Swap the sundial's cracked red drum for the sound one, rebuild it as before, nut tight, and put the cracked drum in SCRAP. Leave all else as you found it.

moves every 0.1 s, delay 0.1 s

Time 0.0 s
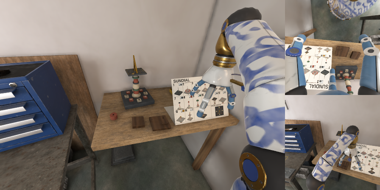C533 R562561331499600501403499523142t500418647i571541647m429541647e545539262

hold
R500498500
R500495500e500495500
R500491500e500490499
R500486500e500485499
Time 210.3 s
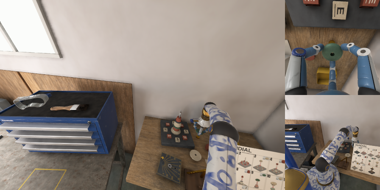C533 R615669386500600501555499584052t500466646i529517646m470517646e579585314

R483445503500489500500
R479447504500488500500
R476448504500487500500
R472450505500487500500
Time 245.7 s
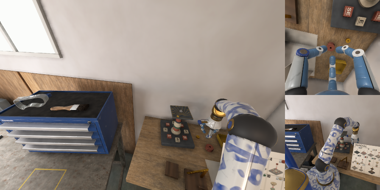C533 R613656365499600500551501586028t500475645i518510644m482510644e576565300

R507534523500505500500
R506533523501505500500
R506533523501504499500
R505532525501503499500
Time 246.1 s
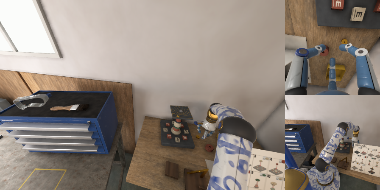C533 R616670375499600500557501582043t500471647i526515646m474515646e580579310

R504531524501503499500
R504525520
R503518515501502500500
R501509508
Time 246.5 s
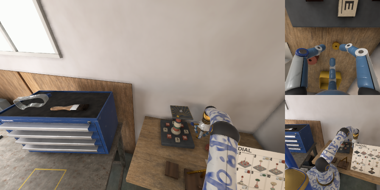C533 R618682384499600500560501580043t500470647i526515646m474515646e582593317

R500503503
hold
hold
hold
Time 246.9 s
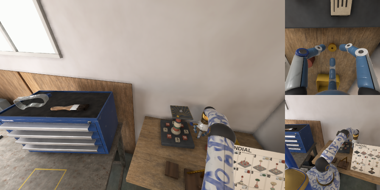C533 R618684385499600500561500579043t500470647i526515646m474515646e582594317

R499505500499500499500
R499512501
R499516501500500499500
R500514500
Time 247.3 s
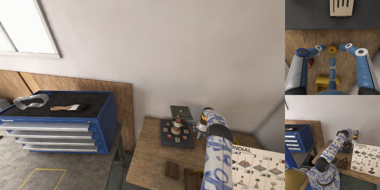C533 R617688385500600500561500579043t500470647i526515646m474515646e581596319

R500509499
hold
hold
Rt500503500i498499500m502499500
Rt500505500i496498500m504498500
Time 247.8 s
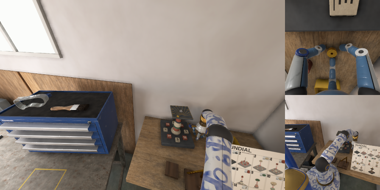C533 R617691385500600500561500579043t500471647i526515646m474515646e581597319

Rt500506500
Rt500505500i496498500m504498500
Rt500505500i496498500m504498500
Rt500505500i496498500m504498500
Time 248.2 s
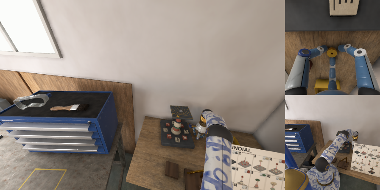C533 R617691385500600500561500579033t500477647i522512646m478513646e581597319

Rt500505500i496498500m504498500
Rt500506500i496498500m504498500
Rt500500499i496498500m499500500
Rt500503498i497498498m503497498
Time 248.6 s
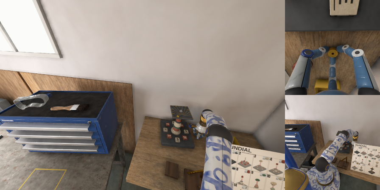C533 R617690385500600500561500579025t500481647i518511647m481511647e581597319

Rt500509496i490494495m511493495
Rt500515493i484491491m518490490
Rt500516492i483490490m519489489
Rt500515493i482490490m518489490
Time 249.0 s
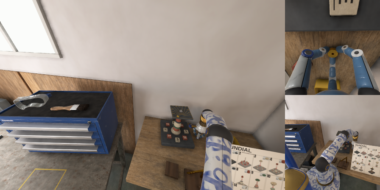C533 R617691385500600500561500579022t500483646i517510646m483511646e581597319

hold
hold
R500494500
R500488500500499500500
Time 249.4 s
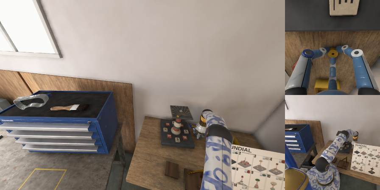C533 R617691385500600500561500579022t500483646i517510646m483511646e581597319

R500477500500492500500
R499466499499483500500
R498452499499471500500
R496445499499462501500
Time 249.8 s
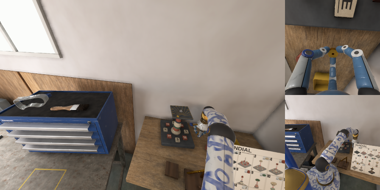C533 R617679385501600500546500589022t500483646i517510646m483511646e581589316

R495444498499456501500
R495445498499453500500
R493449497499453500500
R491452497499452500500
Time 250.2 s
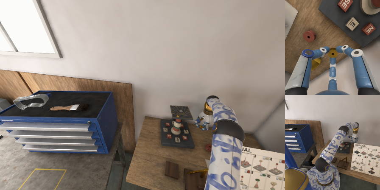C533 R615655385501600500482500598022t500483646i517510646m483511646e580580311

R489454497499451500500
R488456496499452500500
R485458496498452500500m516488491
R482459496498452500500
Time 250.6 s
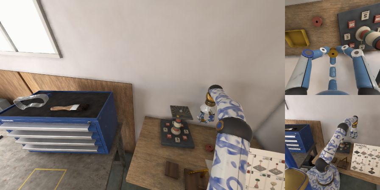C533 R610636383502600501422501562022t500483646i517510646m483511646e578573307

R478460496499452500500
R474462496499452501500
R468465497499451501500
R461470500500451500500
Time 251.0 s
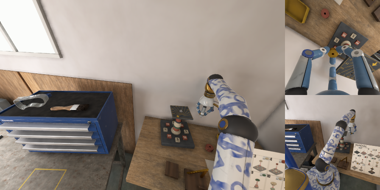C533 R600619382502600501400502495022t500483646i517510646m483510646e574567304

R454480506500452500500
R450491513500454500500
R455502523500460500500
R464509527500468501500
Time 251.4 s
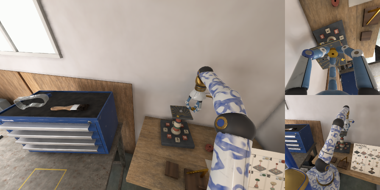C533 R580612386502600503427503432022t500483646i517510646m483510646e567566306

R476510523499479501500
R487508516500488500500
R494504508
hold
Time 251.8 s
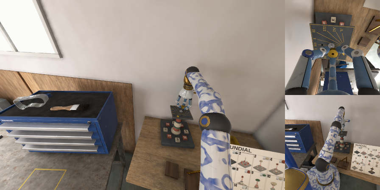C533 R571615394500600503448503414022t500483646i517510646m483510646e563574314

R501500500500500500500
hold
R500499500
hold
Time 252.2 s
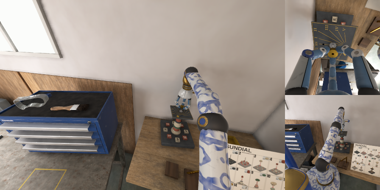C533 R571616394500600503449503414022t500483646i517510646m483510646e563574314

Ri482491490
hold
R500501500
R500504500
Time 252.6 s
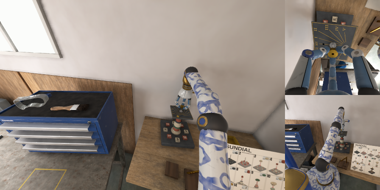C533 R571616394500600503449503414022t500483646i516510646m483510646e563574314

R500507501499500500500
R501510501
R501511501498500500500
R500508500
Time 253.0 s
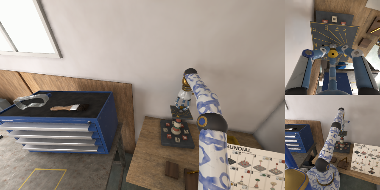C533 R571619395500600502449502414022t500483646i516510646m483510646e564575315

R499506500
R500504500
R501503499
Rt500514493i483490490m518490490
